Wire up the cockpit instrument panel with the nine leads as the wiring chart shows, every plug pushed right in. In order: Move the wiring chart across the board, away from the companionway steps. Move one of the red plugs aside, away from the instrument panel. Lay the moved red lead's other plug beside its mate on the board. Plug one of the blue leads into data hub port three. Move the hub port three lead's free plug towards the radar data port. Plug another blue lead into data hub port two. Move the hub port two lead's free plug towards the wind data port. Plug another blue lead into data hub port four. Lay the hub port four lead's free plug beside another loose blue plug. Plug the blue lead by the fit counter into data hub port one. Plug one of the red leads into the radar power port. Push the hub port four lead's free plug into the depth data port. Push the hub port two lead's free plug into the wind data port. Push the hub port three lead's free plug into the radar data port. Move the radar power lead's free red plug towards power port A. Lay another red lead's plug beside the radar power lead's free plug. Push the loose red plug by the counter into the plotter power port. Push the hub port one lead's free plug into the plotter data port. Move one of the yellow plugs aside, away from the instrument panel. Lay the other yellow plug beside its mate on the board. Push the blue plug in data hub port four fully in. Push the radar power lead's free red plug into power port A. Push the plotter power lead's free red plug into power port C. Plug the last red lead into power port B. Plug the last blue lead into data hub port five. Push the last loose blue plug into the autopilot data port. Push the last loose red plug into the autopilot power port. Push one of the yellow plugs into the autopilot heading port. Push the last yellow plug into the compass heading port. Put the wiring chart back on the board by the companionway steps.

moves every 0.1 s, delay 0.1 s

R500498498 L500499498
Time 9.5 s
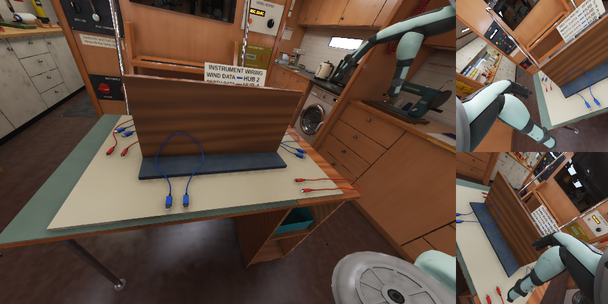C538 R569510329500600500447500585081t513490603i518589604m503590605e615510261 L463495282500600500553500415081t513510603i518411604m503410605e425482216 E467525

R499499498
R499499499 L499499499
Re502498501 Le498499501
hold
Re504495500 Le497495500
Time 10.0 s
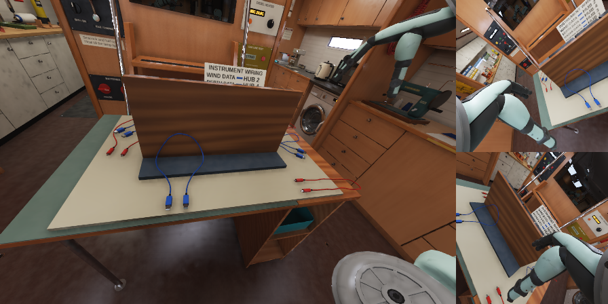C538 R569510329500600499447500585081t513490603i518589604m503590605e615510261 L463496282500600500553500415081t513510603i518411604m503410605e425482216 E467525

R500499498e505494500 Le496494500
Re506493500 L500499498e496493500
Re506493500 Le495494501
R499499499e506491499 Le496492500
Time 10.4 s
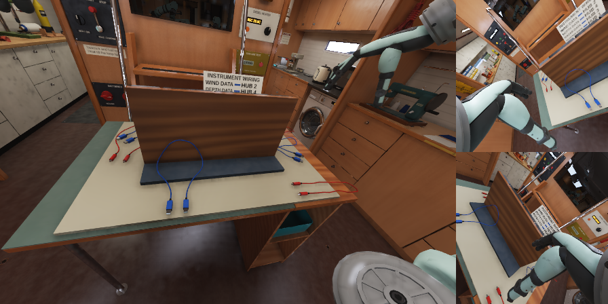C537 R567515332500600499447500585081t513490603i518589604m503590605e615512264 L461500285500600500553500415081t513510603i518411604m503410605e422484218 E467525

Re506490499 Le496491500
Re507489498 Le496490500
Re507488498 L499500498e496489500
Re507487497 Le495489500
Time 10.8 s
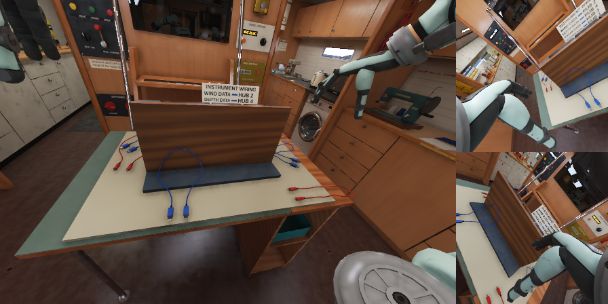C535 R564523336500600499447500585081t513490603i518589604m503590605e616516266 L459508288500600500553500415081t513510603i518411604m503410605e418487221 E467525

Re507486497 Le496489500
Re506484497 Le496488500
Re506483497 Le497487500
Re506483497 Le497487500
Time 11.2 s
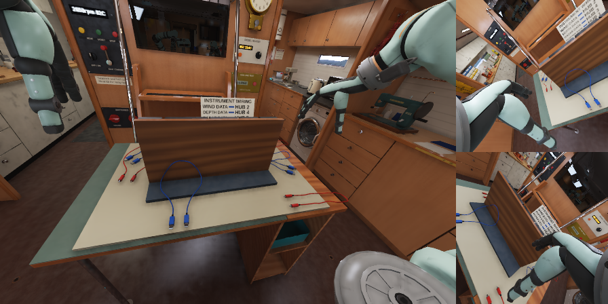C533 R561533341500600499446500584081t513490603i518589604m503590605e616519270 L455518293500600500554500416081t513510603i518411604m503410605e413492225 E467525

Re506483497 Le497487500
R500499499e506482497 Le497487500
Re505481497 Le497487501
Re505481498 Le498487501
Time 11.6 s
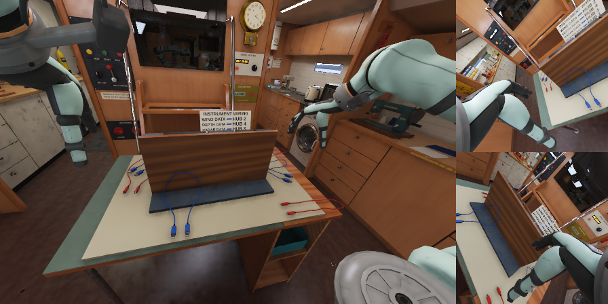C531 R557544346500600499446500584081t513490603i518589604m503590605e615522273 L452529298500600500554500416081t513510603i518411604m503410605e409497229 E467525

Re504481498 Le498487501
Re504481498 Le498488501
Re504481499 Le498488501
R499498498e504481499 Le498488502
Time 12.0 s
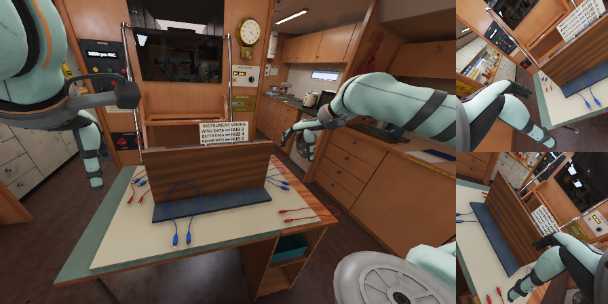C529 R554554351500600499446501584081t513490603i518589604m503590605e614524277 L449540302500600500554500416081t513510603i518411604m503410605e405501233 E467525

Re503480500 Le498488502
Re503480500 L500499498e499488502
Re503481500 Le499488502
Re502481501 Le499489502
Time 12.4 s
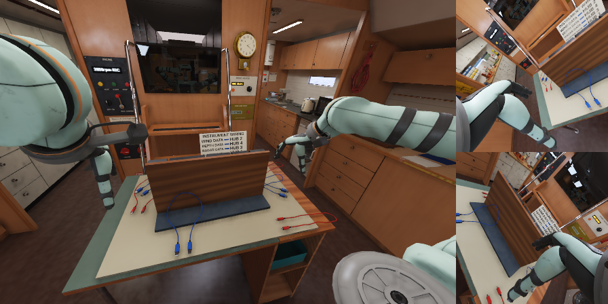C528 R552565354500600499446500584081t513490603i518589604m503590605e613526280 L447550306500600500554500416081t513510603i518411604m503410605e402506237 E467525

Re502481501 Le498489503
Re502481502 Le498489503
R500498498e501480502 Le499488503
R500498498e501481502 Le499489504
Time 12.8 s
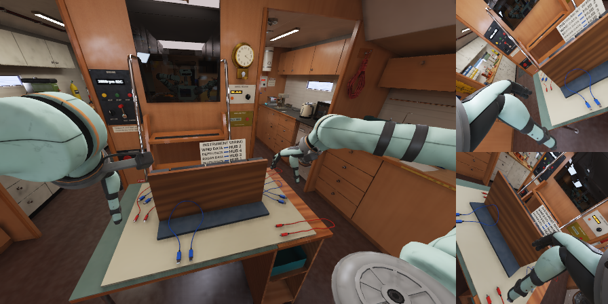C527 R550574357500600499446500584081t513490603i518589604m503590605e612527284 L445560309500600500554500416081t513510603i518411604m503410605e400510241 E467525

Re501481503 L500498498e499490504
Re500481504 Le499490504
Re500482504 Le499490504
Re500482504 Le499490504
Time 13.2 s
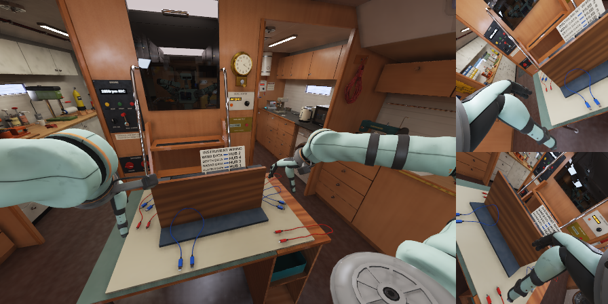C526 R548583359500600499446500584081t513490603i518589604m503590605e611528287 L444569311500600500554500416081t513510603i518411604m503410605e398515244 E467525

Re500483505 L499498498e499491504
Re500483505 Le498491505
Re500486505 Le499492504
Re499488504 Le500494504
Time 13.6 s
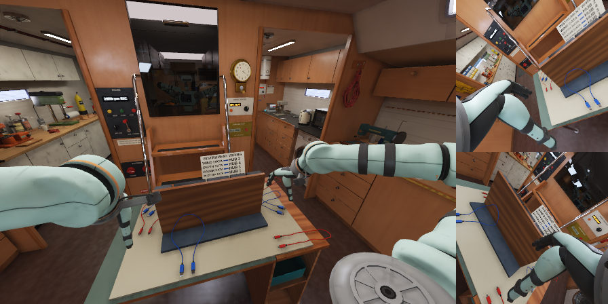C525 R548592360500600499446500584081t513490603i518589604m503590605e610529290 L443577312500600500554500416081t513510603i518411604m503410605e396519247 E467525

R500498498e499491503 Le500496503
Re500493502 Le500496503
hold
Re499495502 L500497498e500497502
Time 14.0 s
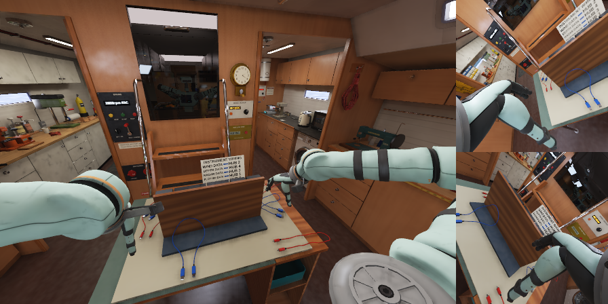C525 R547597361500600499446500584081t513490603i518589604m503590605e610530292 L442583312500600500554500416081t513510603i518411604m503410605e396522249 E467525

Le500498502
hold
hold
hold
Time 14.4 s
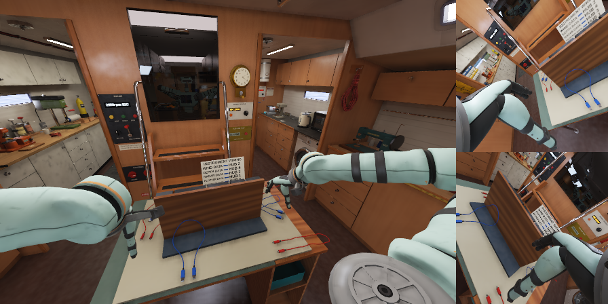C525 R547599361500600499446500584081t513490603i518589604m503590605e609530293 L442584312500600500554500416081t513510603i518411604m503410605e395523250 E467525

hold
hold
hold
R498498499500499498500
R494501499499497494500
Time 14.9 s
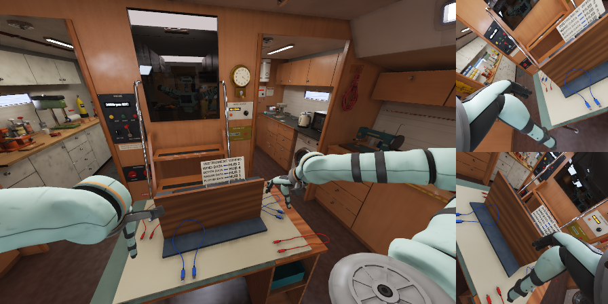C525 R547599361500600499446500584081t513490603i518589604m503590605e609530293 L442584312500600500554500416081t513510603i518411604m503410605e395523250 E467525

R490505500499495489500
R485508502500493484500
R481508505501492480500
R477506508504493478500
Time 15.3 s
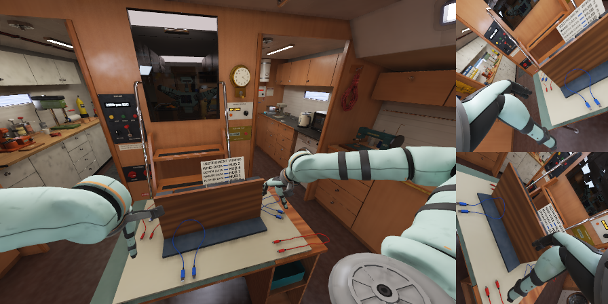C525 R544602362516599499441511580081t513490603i518589604m503590605e606533302 L442584312500600500554500416081t513510603i518411604m503410605e395523250 E467525

R473502510508494479500e475527543
R471497512511496481500e474537541
R471493513514499485500e474545536
R472488513517501489500e473548530
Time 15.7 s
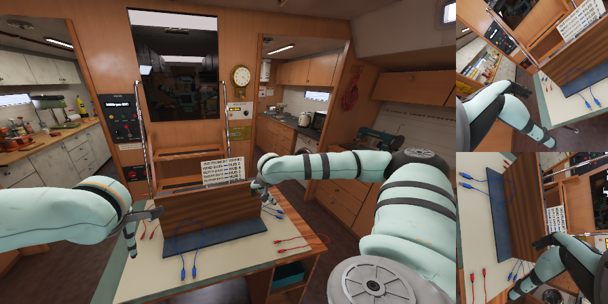C525 R534604367545589510439522576081t513490603i518589604m503590605e596544319 L442585312500600500554500416081t513510603i518411604m503410605e396523249 E467525

R477485511517504493500e474547522
R484484509516506496500e476546515
R490485507514507498500e481540509
R495487505511507499500e484532505
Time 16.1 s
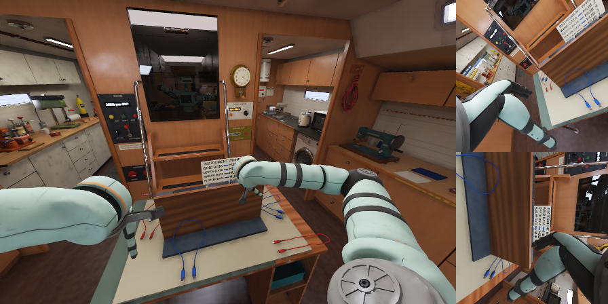C525 R524598374556578527445510583081t513490603i518589604m503590605e586564330 L443585312500600500554500416081t513510603i518411604m503410605e396523249 E467525

R499491503508506500500e488524502
R500495500505504500500e494513501
R500497499e496504501
Re499503500
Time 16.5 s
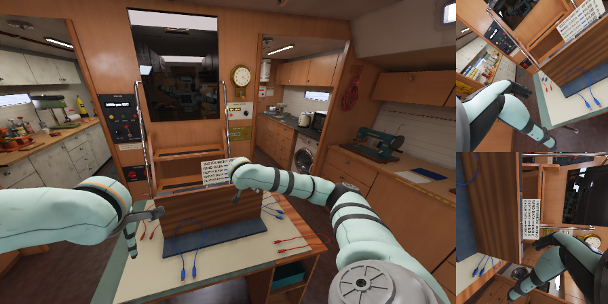C525 R523595376558575531452501588081t513490603i518589604m503590605e581574331 L443585312500600500554500416081t513510603i518411604m503410605e396523250 E467525

hold
hold
hold
hold
R500497497
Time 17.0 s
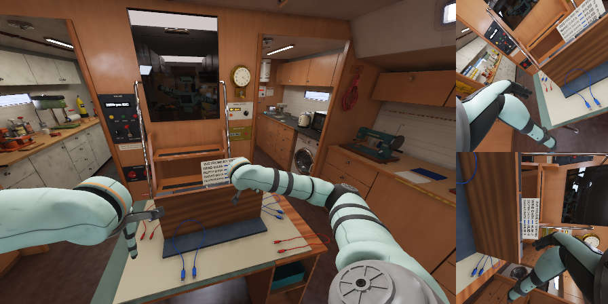C525 R523595376559575532453500588081t513490603i518589604m503590605e580575331 L443585312500600500554500416081t513510603i518411604m503410605e396523250 E467525

R500496496
hold
hold
R499498498
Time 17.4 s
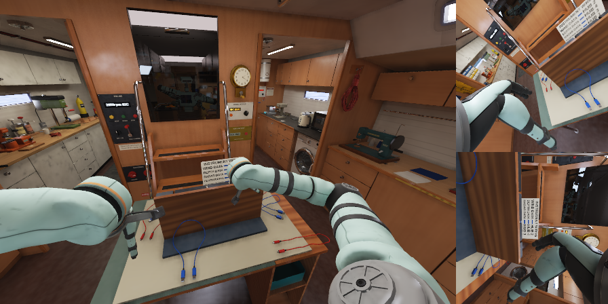C525 R523594376559574532453500588081t513490603i518589604m503590605e580575331 L443585312500600500554500416081t513510603i518411604m503410605e396523250 E467525

hold
E500506
E499526
E498549
E497561
E498550
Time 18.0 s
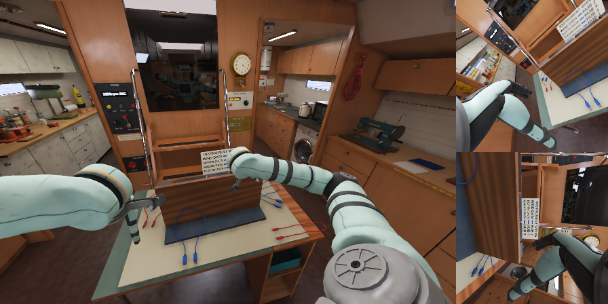C530 R523592376559574532452500588081t513490603i518589604m503590605e580572332 L442583312500600500555500416081t513510603i518411604m503410605e396521250 E467530

hold
hold
hold
hold
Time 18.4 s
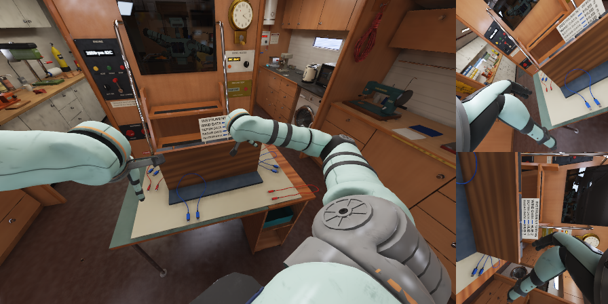C540 R522589378558574532452500588081t513490603i518589604m503590605e579569334 L442579313500600500555500417081t513510603i518411604m503410605e396518250 E466540

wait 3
L500499498
L502502499500503500500
L505505500499507500500e496514504
L508508500499512499500e492522504
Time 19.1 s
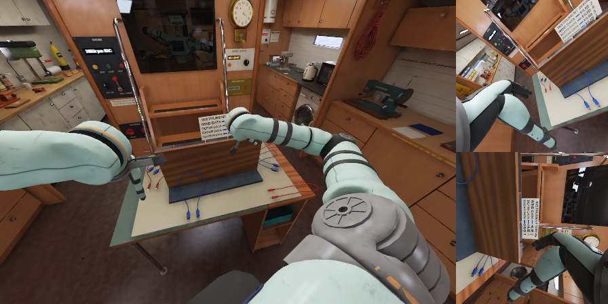C540 R522589378558574532452500588081t513490603i518589604m503590605e579569334 L442580314500600499552500415081t513510603i518411604m503410605e395518251 E466540

L511512501499516499500e490530505
L513513502500519499500e489538505
L513514503502521498500e488547503
L512514504504522498500e486556499
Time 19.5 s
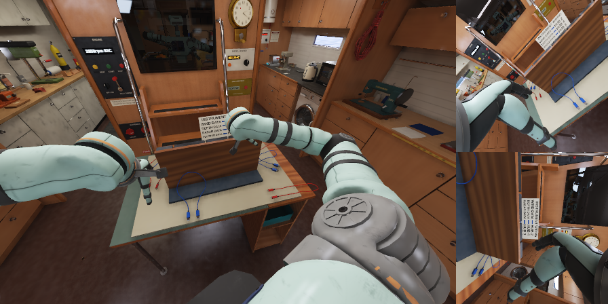C540 R522589378558574532452500588081t513490603i518589604m503590605e579569334 L448585315501600498529498404081t513510603i518411604m503410605e392530253 E466540

L509513504507523499500e490562496
L503512505510521500500e492567490
L494511505512518501500e494572482
L484510505514515503500e498573475
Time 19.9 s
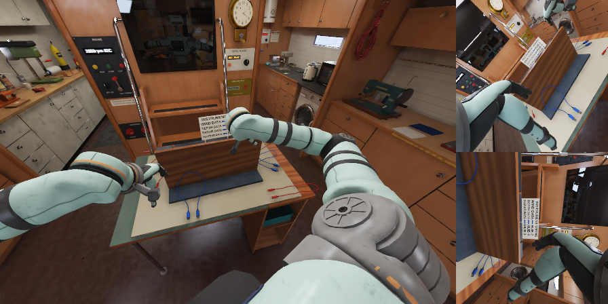C540 R522589378558575532452500588081t513490603i518589604m503590605e579569334 L451591318502600509496509400081t513510603i518411604m503410605e387556251 E466540

L472513504515510506500e504573468
L460517501514505509500e509572461
L448521496512500512500e515566455
L439527488510495515500e520561450
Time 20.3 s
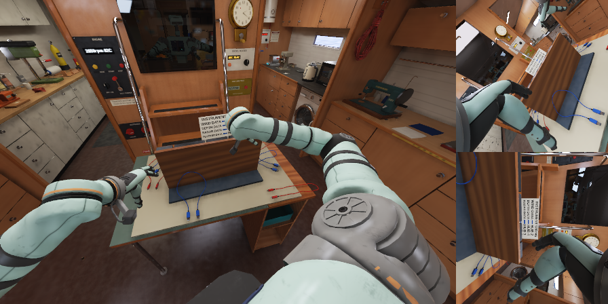C540 R522588378558575532452500588081t513490603i518589604m503590605e579569334 L436598321495596529481527406081t513510603i518411604m503410605e388587238 E466540

L433531478506492518500e524553448
L431536468501490520500e527545448
L432538459496489521500e529537449
L437537452492488521500e530529452
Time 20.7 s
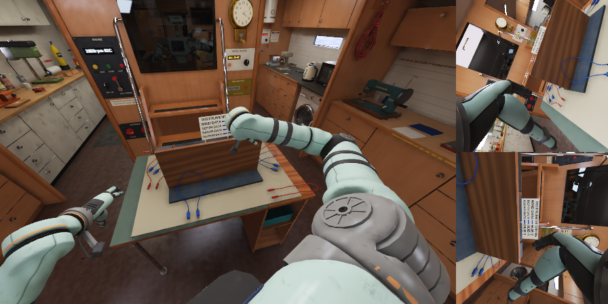C540 R522588378558574532452500588081t513490603i518589604m503590605e579569334 L406612311467589532485528405081t513510603i518411604m503410605e398610215 E466540

L445534448490489519500e529522457
L454529448489491517500e526516462
L463524452488492514500e523511469
L473518460489493511500e519507477
